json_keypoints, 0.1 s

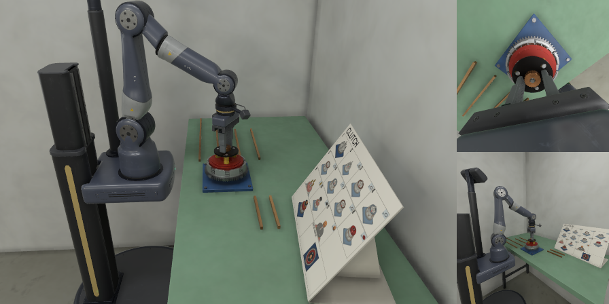R 375 -74 126, 0 0 -100, -49 -87 0, 38. Base. Camera 323 -1191 653, 5 90 -44, 100 -5 0
{"arm": {"points": [375.4, -73.5, 246.1, 389.6, -49.1, 125.9, 361.2, -99.1, 126.2]}, "base": [0.0, 0.0, 0.000]}

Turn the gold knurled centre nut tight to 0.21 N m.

{"arm": {"points": [376.4, -73.9, 245.8, 376.9, -45.1, 125.8, 374.8, -102.6, 125.8]}, "base": [0.0, -0.1, 0.000]}
